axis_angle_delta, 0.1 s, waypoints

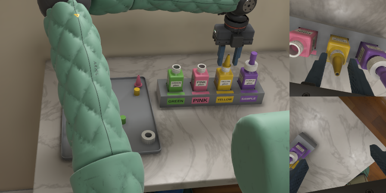R 760 -237 281, 0 0 -100, -34 -94 0, 110. L 768 27 144, -1 0 -100, 20 -98 0, 38. Camera -261 214 829, 77 5 -64, 10 -99 4

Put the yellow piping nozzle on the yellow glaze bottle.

right position: 0.0 0.0 0.0; rotation: -0.26 -0.01 0.97 0.6
left position: 0.0 0.0 0.1; rotation: 0.07 -0.18 0.98 0.5; gripper: 5.6
